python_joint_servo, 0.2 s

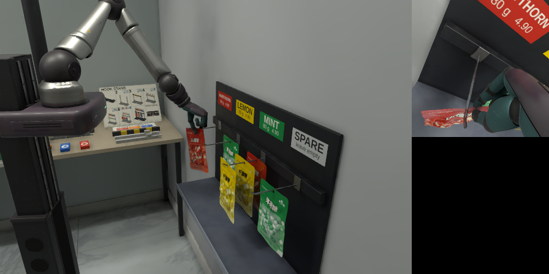R joints -66 57 -42 114 -37 -16 82, 490 218 1100, 0 0 -100, 99 10 0, 0, tips 12 38 124, 17 53 125, 6 44 70, -10 40 62, -22 39 57. Torso joints 977. Camera 438 -947 1522, 7 93 -36, 100 -8 0
arm.servo_j([-1.153, 0.987, -0.735, 1.997, -0.653, -0.286, 1.429])
arm.gripper.move(0.000)
arm.move_thumb(0.012, 0.038, 0.124)
arm.move_index(0.017, 0.053, 0.125)
arm.move_middle(0.006, 0.044, 0.070)
arm.move_ring(-0.010, 0.040, 0.062)
arm.move_little(-0.022, 0.039, 0.057)
torso.move(0.977)

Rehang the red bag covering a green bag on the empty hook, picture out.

arm.servo_j([-1.078, 0.988, -0.687, 1.913, -0.719, -0.238, 1.455])
arm.move_thumb(0.016, 0.042, 0.123)
arm.move_index(0.017, 0.049, 0.124)
arm.move_middle(0.006, 0.044, 0.071)
arm.move_ring(-0.010, 0.041, 0.063)
arm.move_little(-0.021, 0.039, 0.057)
